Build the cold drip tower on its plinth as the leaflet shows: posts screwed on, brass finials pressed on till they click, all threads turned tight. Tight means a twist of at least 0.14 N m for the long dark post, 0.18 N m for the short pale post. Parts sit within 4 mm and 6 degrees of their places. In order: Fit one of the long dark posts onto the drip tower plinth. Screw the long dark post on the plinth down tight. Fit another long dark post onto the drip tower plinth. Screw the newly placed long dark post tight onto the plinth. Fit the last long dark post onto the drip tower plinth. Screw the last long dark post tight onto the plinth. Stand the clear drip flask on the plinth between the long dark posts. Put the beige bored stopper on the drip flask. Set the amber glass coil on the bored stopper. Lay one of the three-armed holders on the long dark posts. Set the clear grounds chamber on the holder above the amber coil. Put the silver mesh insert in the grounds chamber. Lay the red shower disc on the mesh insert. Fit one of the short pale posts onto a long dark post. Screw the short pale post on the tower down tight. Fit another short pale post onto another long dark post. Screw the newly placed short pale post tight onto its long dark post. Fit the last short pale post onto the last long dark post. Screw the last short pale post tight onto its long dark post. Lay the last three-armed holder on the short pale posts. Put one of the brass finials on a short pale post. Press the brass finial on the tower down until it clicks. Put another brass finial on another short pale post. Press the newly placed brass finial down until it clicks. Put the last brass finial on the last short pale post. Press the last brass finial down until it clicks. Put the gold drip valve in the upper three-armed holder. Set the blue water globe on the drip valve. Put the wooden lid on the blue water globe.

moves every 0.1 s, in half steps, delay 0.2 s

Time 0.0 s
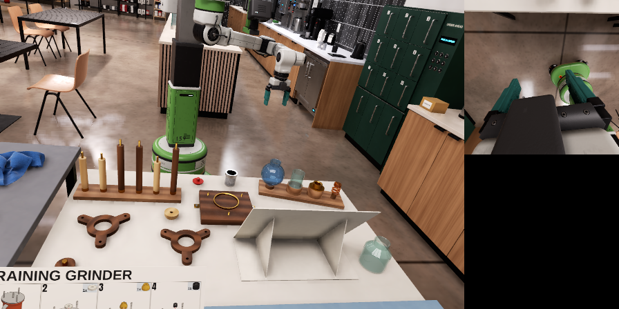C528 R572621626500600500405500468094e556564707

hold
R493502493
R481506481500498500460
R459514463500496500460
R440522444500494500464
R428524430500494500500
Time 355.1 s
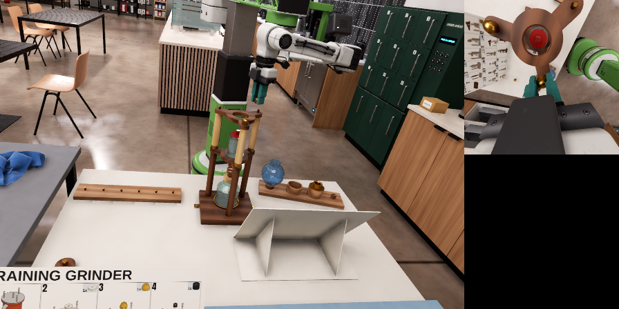C528 R536589525500600500441500580021e613542549

hold
hold
hold
hold
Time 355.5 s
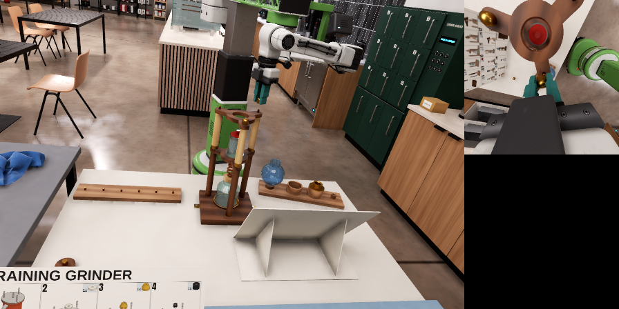C528 R537589526500600500440500580021e615542551

R500494498
R500490498500498500500
R500500498
R500512498500498500500
R500512500
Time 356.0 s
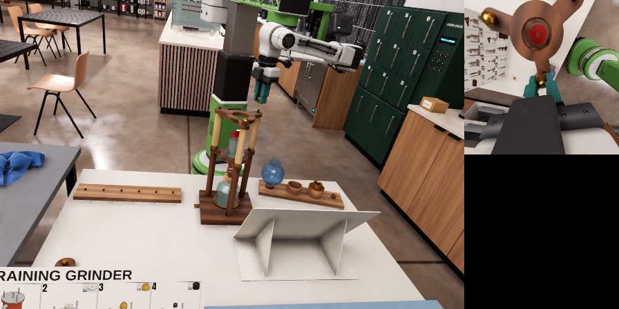C528 R537588525500600500440500580021e615542551

hold
hold
hold
hold
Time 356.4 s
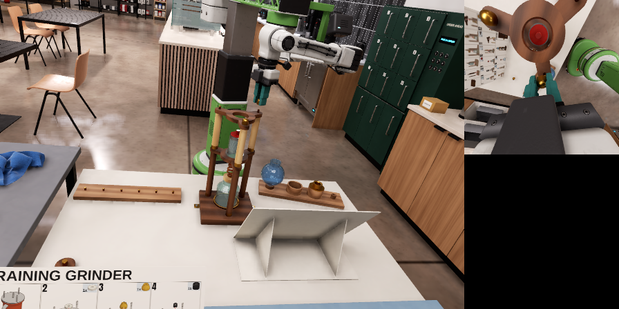C528 R537590525500600500439500579021e615543551

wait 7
R501508508
R503516517
R504520515498500500500
R503522509
R500524502
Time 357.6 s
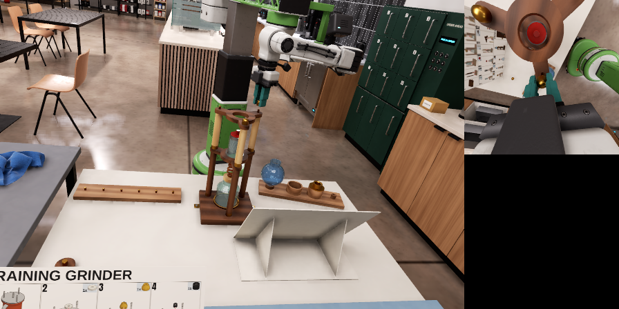C528 R538592527500600500439500579021e616544552

R500522500
R500518500
R500516502
R500510502
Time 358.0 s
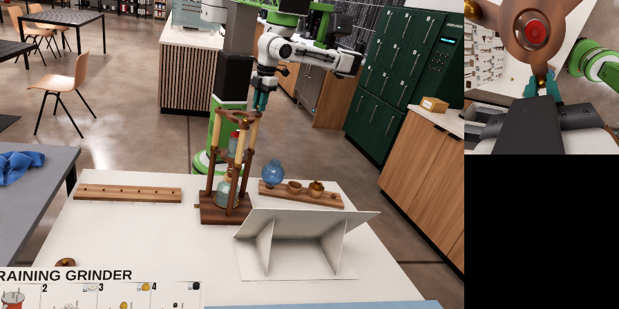C528 R538597528500600500439500579021e617547552

hold
hold
R500502500500500498510
hold
hold
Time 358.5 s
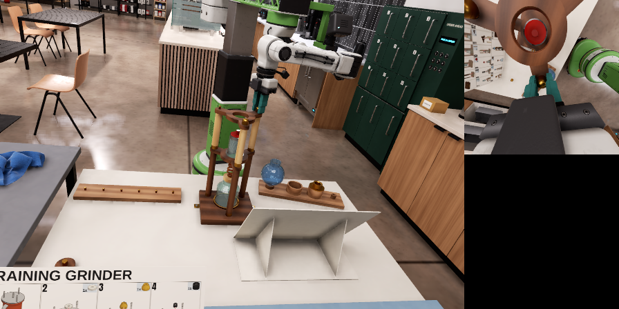C528 R538599528500600499439500579021e617548552

hold
hold
hold
R500492502
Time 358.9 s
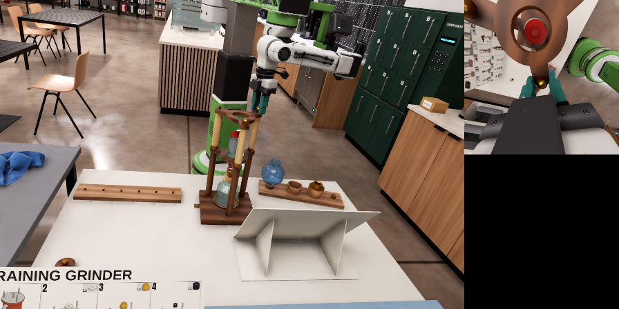C528 R538599528501600499439501579031e616548552

R500478502e504482503
R500468500
R500470500
R500480502
hold
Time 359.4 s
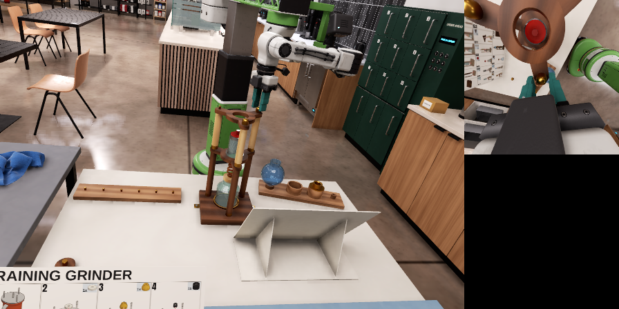C528 R538595528501600499439501579031e616545552

hold
R500500500500500500470
hold
R500498500
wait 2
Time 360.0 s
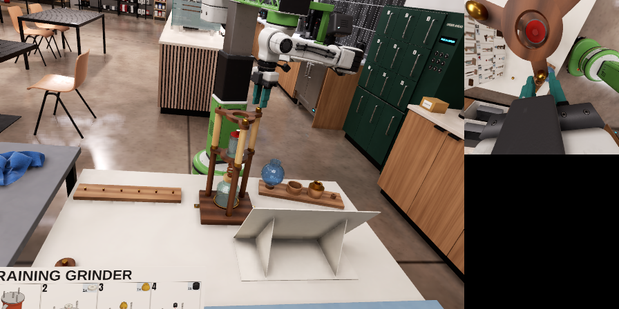C528 R538593528501600499439501579031e616544552

hold
R500500500
hold
hold
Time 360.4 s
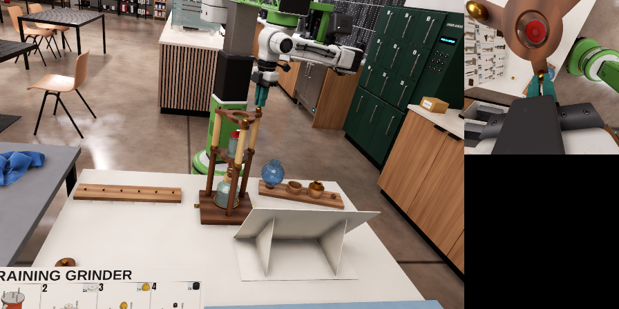C528 R538593528501600499439501579006e616544552

R500506500
R500512500
R500516500
R500518502
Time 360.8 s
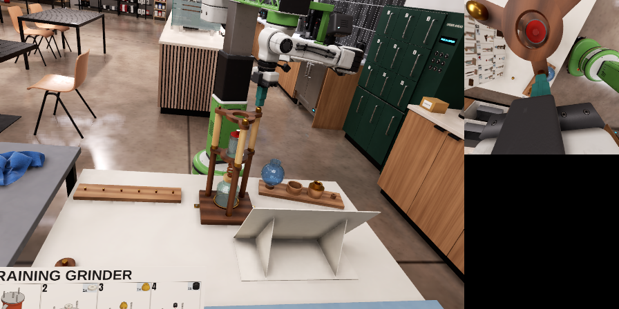C528 R538593528501600499439501579000e616544552

R500524500
R500528502
hold
R500530500502500500500
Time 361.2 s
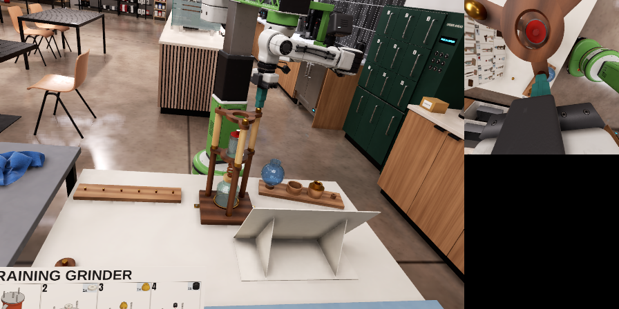C528 R538594528500600499439501579000e616545552

hold
hold
R500518502
R500508502
R500498502
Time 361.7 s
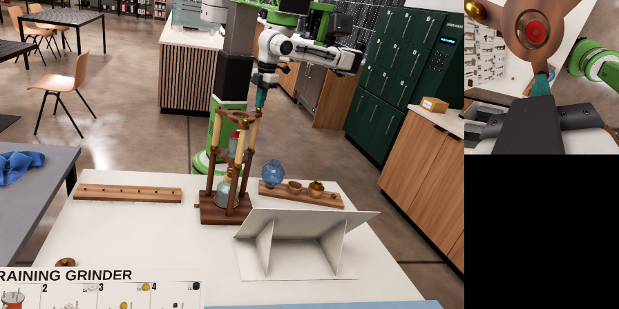C528 R538594528500600499439501579000e617545552

R500492502500500500532
R500490502
R500494500
hold
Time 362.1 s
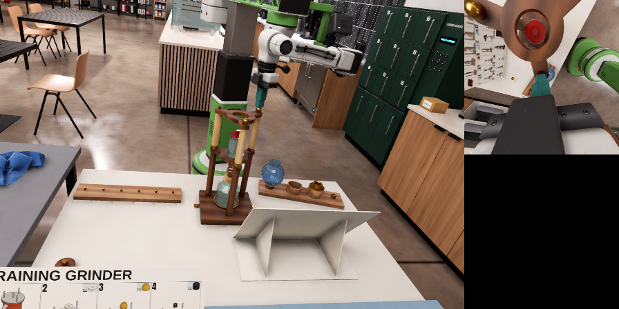C528 R538594528500600499439501579000e616545552

hold
hold
hold
hold
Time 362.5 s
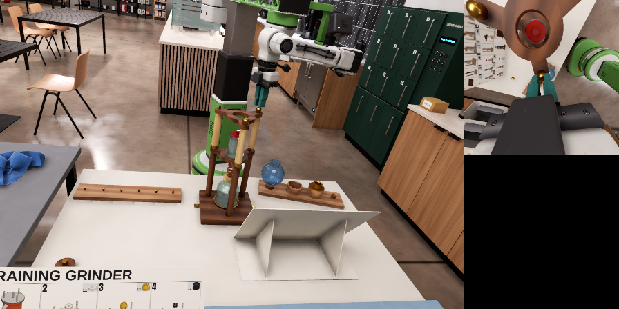C528 R538593528500600499439501579017e616545552

R500502500
R500512500e498500500
R500524500e500508500
R500526502e500510500
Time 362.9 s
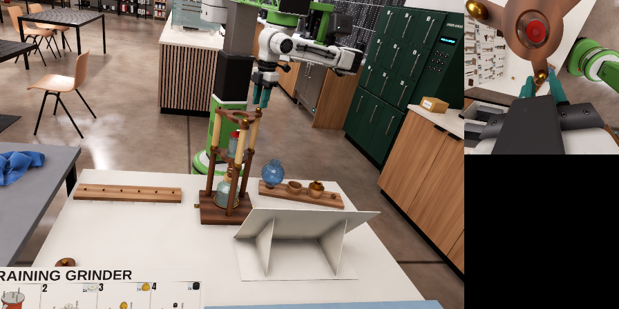C528 R538593528500600499439501579032e616545552

R500522502
R500512500
hold
hold
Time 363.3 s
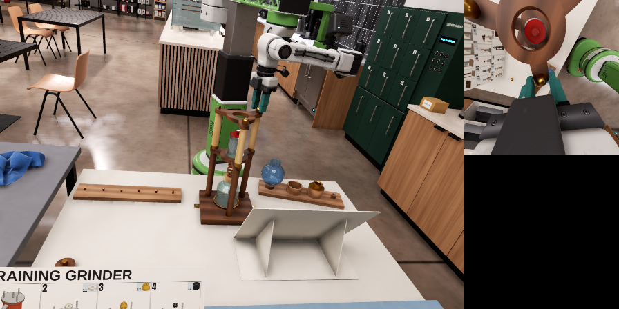C528 R538598528500600499439501579032e617547552

R500500500500500500468
hold
hold
R500498502
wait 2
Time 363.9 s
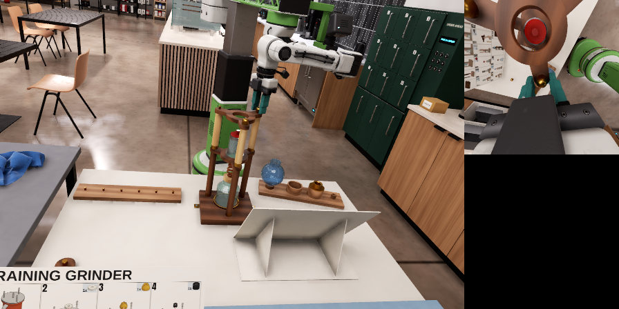C528 R538599528500600499439501579030e617547552

hold
R500496502
R500492502
hold
hold
hold
R498494502
R498498502500500500518
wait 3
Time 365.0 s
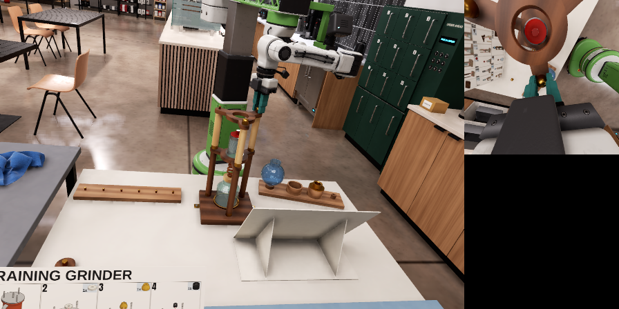C528 R538599528500600499439501579021e617547552

hold
hold
hold
hold
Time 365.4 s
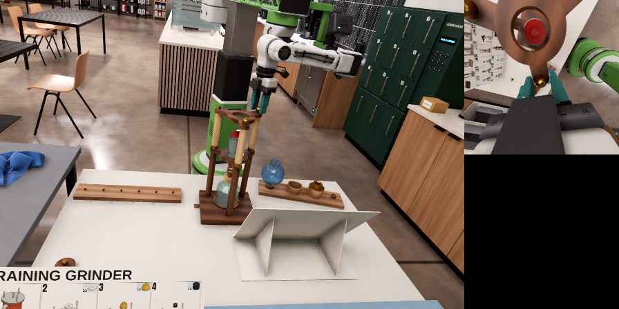C528 R538599528500600499439501579039e617547552

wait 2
R502482500
R509464497500498500508
R528452492500490500500
R551452486500484500500
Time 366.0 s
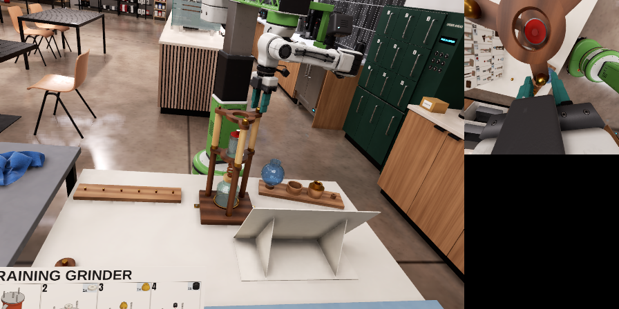C528 R538596528500600499439501579039e617547552

R578474480502476500500
R595504475500468500500e556502556
R602532472500466500500e554514557
R598546473500468500500
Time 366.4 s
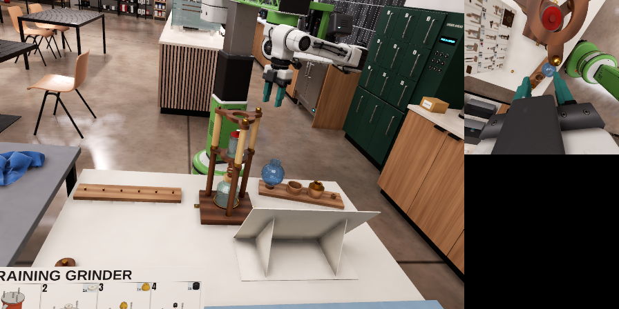C528 R551589524500600500428500569047e623543558

R593556475500470500500
R591560476500472498500
R587564476500472498500
R585570477498472500500
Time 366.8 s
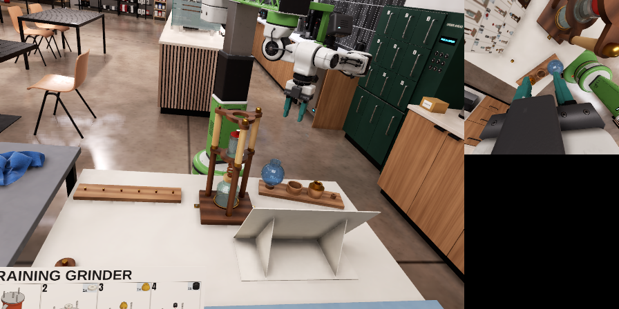C528 R572600518500600500414500551047e634549570

R580574479498474500500e521534536
R578576478500476500500e515534531
R574578480500476500500e510536524
R574582482500476500500
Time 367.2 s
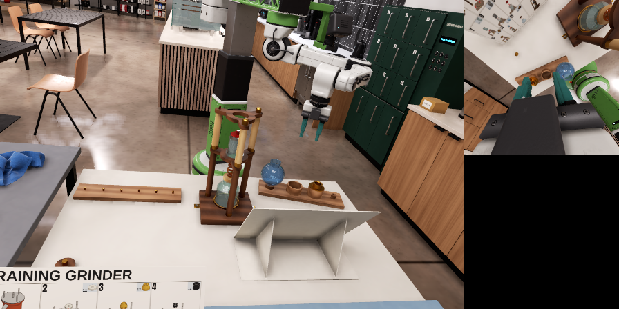C528 R590615513500600500405500532047e640557578

R570584481498478498500
R566586482498478498500
R561590484500480500500
R559592483500480500500e491546505
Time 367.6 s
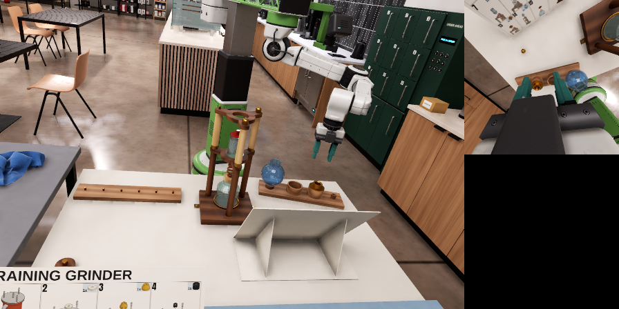C528 R606633509501600500401500516047e641566583

R555596485498482500500e488544500
R549598486498484500500e484544497
R543600487498486500500
R536602488498488498500
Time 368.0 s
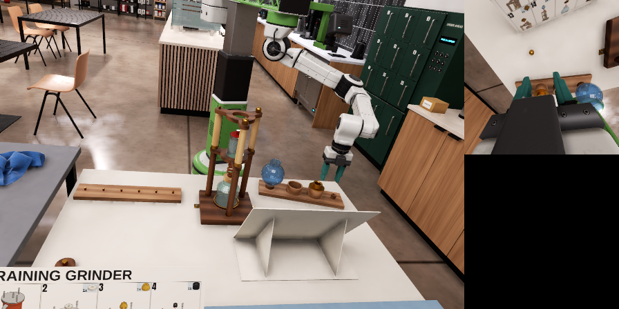C528 R618654506500600501400500501047e639577584

R528606490498490498500
R519604493498494500500
R511594496500496500500
R505578497e467534480
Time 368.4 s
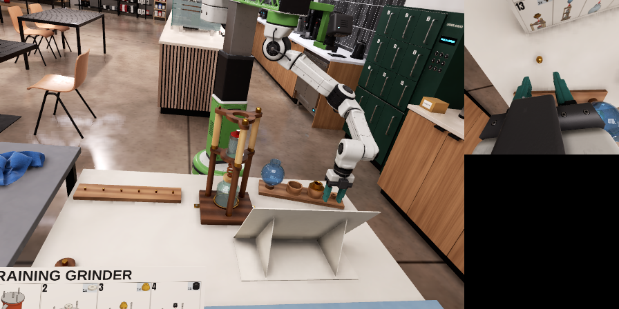C528 R626676503500600500400500493047e633588581

R500554498e478520486
R498530500
R496512499
R498502498
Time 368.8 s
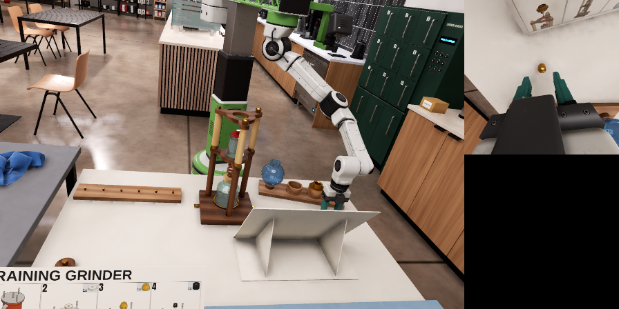C528 R627691503500600501400500492047e626596577

hold
hold
hold
R500514500
R500530500
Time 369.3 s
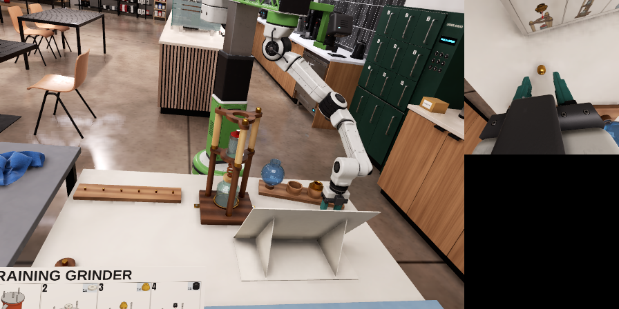C528 R627692503500600500400500492047e626597577

R500546498498500500500
R500552498
R500544500
R500528500
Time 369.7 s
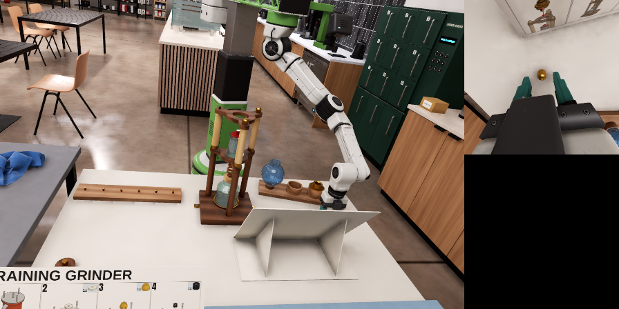C528 R627700503500600500400500492047e622600576

hold
hold
R500500500
R500500500500500500460
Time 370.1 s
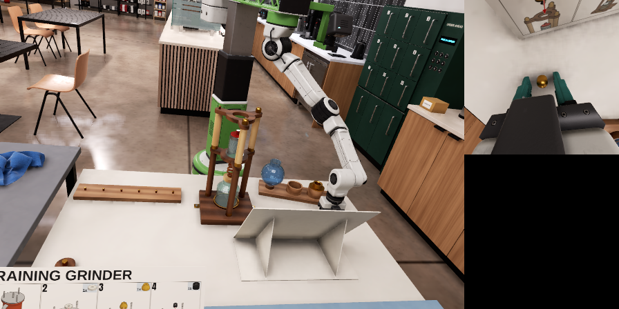C528 R627705503500600500400500492047e618604573

R498500500500500500460
R500498500500500500460
hold
R500498500500500500461
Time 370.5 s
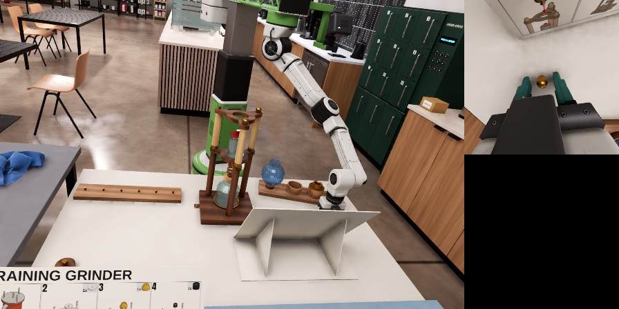C528 R627705503500600500400500492044e618604573

hold
hold
hold
hold
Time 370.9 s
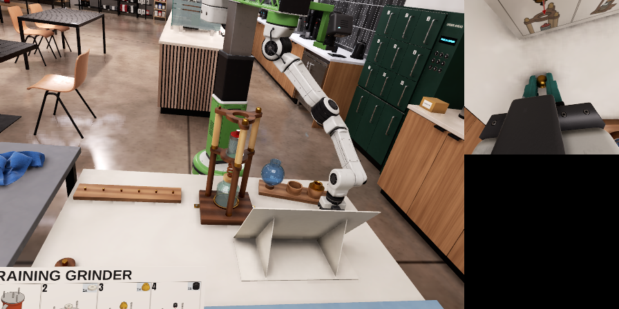C528 R627705503500600500400500492021e618604573

hold
R500484500
R500464500
R500434500e542466519
R496410499e551452522
R490394498500504502500e549448520
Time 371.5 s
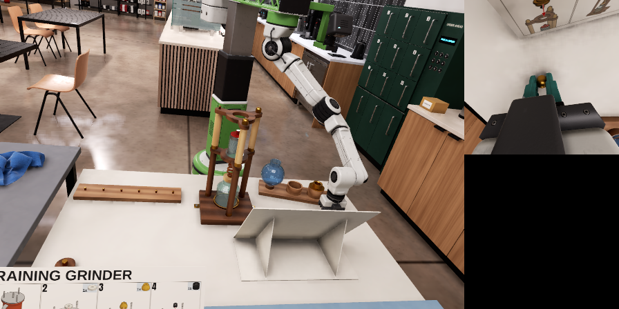C528 R627701502500600499400500492020e620602575

R482392497502508502500e542448517
R475392494502512500500e533448507
R465396492502514500500e525448498
R459396489500518500500e519446495
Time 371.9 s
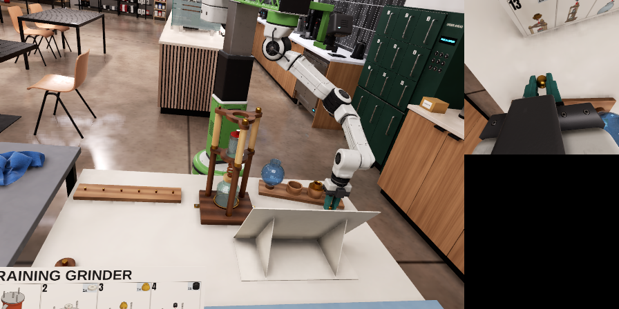C528 R625681502500600499400500495020e630592579

R453400488500520500500e514448490
R445404489500524500500e509450483
R441408490502526502500e503454480
R437410490502528502500e498454475
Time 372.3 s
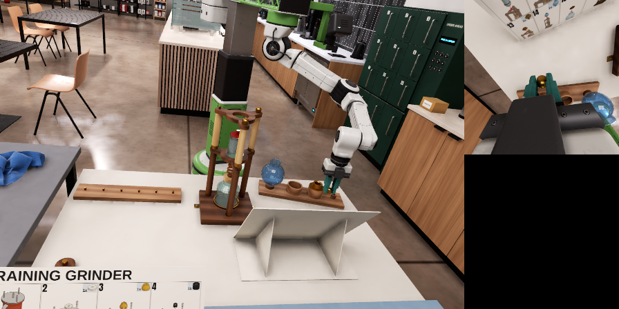C528 R617659500501600499400501507020e635580579

R433414491500530500500
R426416492500532500500
R426420494500532500500
R424422494500534500500
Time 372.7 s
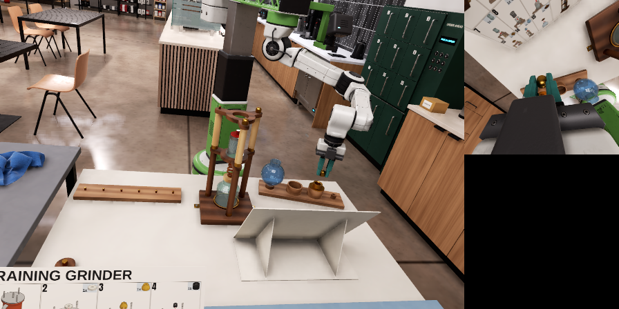C528 R603639498500600499404500528020e635570574

R419426497502536500500e478454462
R417428501502538500500
R415430502500538500500
R414432506500540500500
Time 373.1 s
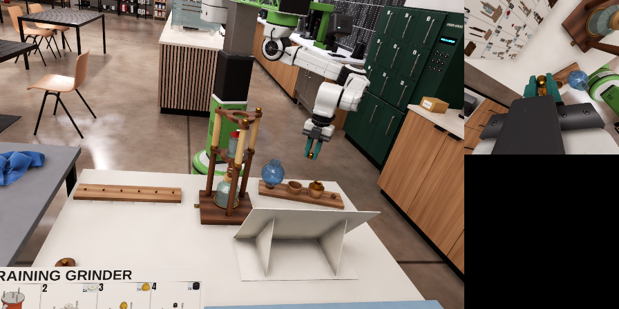C528 R587623497500600499414500551020e631562567

R412436508500540500500
R409440512500542502500
R408442516500542500500e459462463
R408444519500542500500e455462462
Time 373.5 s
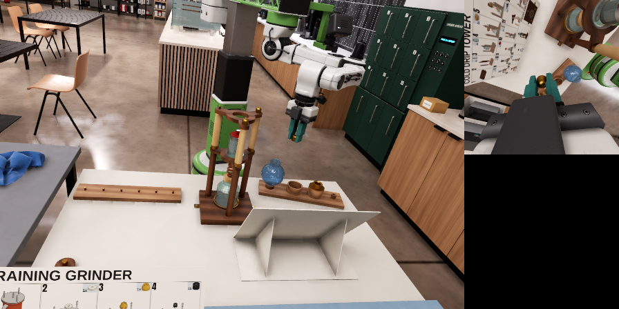C528 R568608498500600499433501574020e625554559

R407448523500544500500e450466461
R406452527502546500500
R406454531502546500500
R405458537500544500500
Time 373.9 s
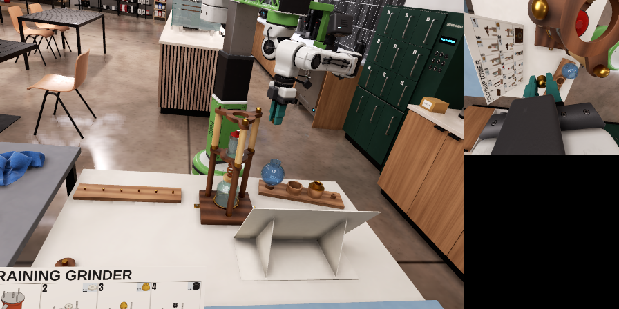C528 R548596502500600499460501592020e615547551

R404462539500546502500
R406468544500546500500e438478470
R405476547500546500500e434480471
R407486552500546500500e433488473
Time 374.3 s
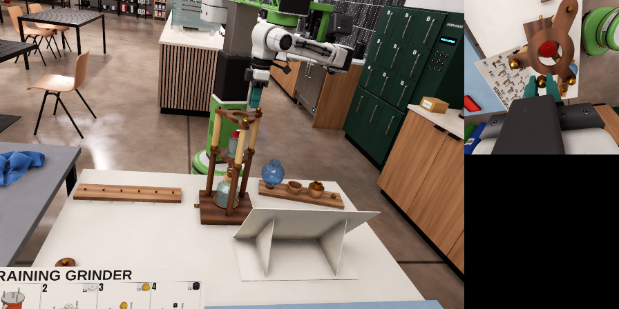C528 R528587510500600500493500600020e602542543

R415496551500542500500
R432512544500534502500
R450524534502526502500
R472528520502514500500
